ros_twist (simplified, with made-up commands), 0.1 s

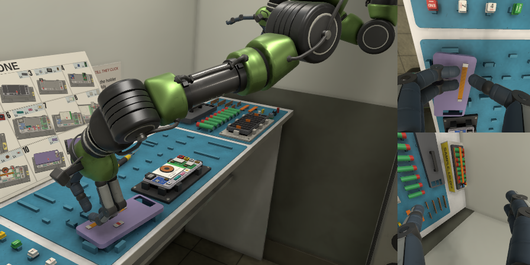R 503 -218 302, 76 0 -64, 64 0 76, 126, tips 0 -75 146, 12 74 147, -12 74 147. L 422 620 50, 10 0 -99, 99 -8 10, 12, tips 0 15 130, 12 -14 131, -12 -14 131. Base. Camera 8 1018 425, 43 -83 -35, -87 -48 6

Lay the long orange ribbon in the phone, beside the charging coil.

right_twist: {linear: {x: 0.000, y: 0.000, z: 0.000}, angular: {x: 0.00, y: 0.00, z: 0.00}}
right_gripper: {position: 0.126}
right_thumb: {thumb_x: 0.000, thumb_y: 0.000, thumb_z: 0.000}
right_index: {index_x: 0.000, index_y: 0.000, index_z: 0.000}
right_middle: {middle_x: 0.000, middle_y: 0.000, middle_z: 0.000}
left_twist: {linear: {x: 0.000, y: 0.000, z: 0.000}, angular: {x: 0.00, y: 0.00, z: 0.00}}
left_gripper: {position: 0.012}
left_thumb: {thumb_x: 0.000, thumb_y: 0.000, thumb_z: 0.000}
left_index: {index_x: 0.000, index_y: 0.000, index_z: 0.000}
left_middle: {middle_x: 0.000, middle_y: 0.000, middle_z: 0.000}
cmd_vel: {linear: {x: 0.000, y: 0.000}, angular: {z: 0.00}}
